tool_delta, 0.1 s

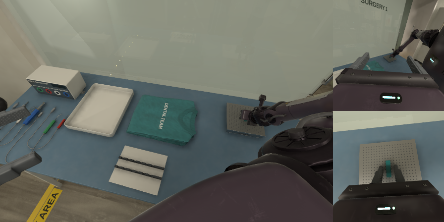R 431 705 520, 13 80 59, 98 0 -22, 31. L -240 239 140, 80 7 60, 60 -7 -79, 110. Base. Camera 1609, 0 78 62, 100 0 0

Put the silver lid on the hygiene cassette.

R506500484500500500500 L500500500500500500500
